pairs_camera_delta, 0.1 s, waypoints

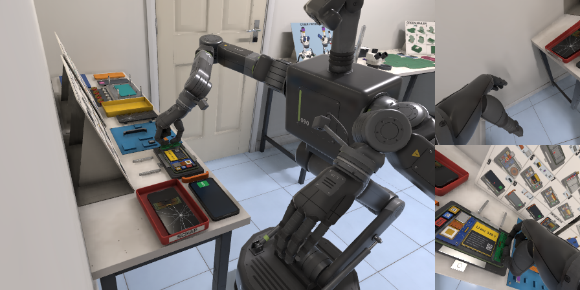R -167 0 1037, -7 88 47, -92 13 -37, 0, tips 18 36 106, 20 55 108, 7 45 62, -10 42 56, -22 42 51. L 156 162 553, -5 87 49, 85 -21 47, 96, tips 15 12 123, 21 -106 124, 4 -106 125, -13 -107 122, -28 -104 102. Base. Camera 1341, 6 -87 -49

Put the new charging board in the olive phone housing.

R: position x=+0 y=+1 z=+3 rotation rx=+0.0 ry=+0.0 rz=-0.1 thumb thumb_x=+0 thumb_y=+7 thumb_z=-4 index index_x=+0 index_y=-7 index_z=-5 middle middle_x=+0 middle_y=+0 middle_z=+0 ring ring_x=+0 ring_y=+0 ring_z=+0 little little_x=+1 little_y=-1 little_z=+1 | L: position x=+0 y=+0 z=+0 rotation rx=+0.0 ry=+0.0 rz=+0.0 | base forward=+0 left=+0 turn_left=+0.0
